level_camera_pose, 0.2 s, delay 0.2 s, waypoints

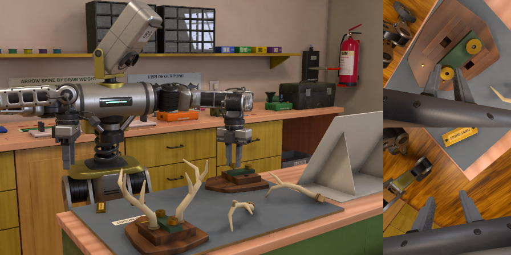R -369 322 1239, -3 100 1, 3 1 -100, 44. L 142 368 1406, 0 100 -1, 85 0 -53, 23. Base. Camera 456, 0 17 99, 100 0 0
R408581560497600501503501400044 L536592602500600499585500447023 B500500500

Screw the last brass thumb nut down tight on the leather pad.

R408581560497600501502501400044 L536595601500600499585500447000
